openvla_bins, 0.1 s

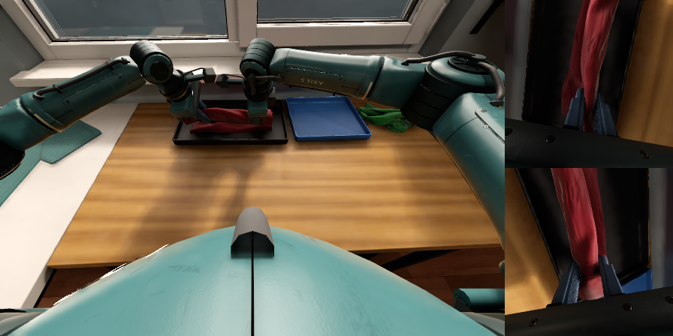R 11 -158 567, -1 23 97, -2 -97 23, 28. L -140 -156 562, 27 24 93, -4 97 -24, 13. Base. Head 0 52. Camera 431, 0 -62 -78

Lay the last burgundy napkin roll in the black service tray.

128 123 134 131 128 128 51 128 123 134 130 127 127 19 128 128 128 128 128
